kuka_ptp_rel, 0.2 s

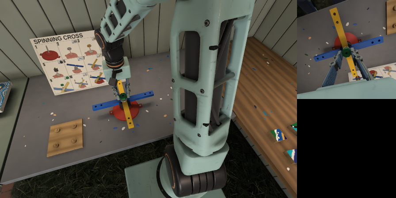R joints 6 17 26 119 -10 46 -154, 415 117 130, -1 0 -100, 1 100 0, 32. Torso joints 370. Base. Camera -10 115 647, 57 -16 -81, -28 -96 0

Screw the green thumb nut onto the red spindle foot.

PTP_REL {A1 -0.05, A2 0.13, A3 -0.01, A4 0.25, A5 -0.12, A6 -0.36, A7 0.15}
GRIP(22.8)
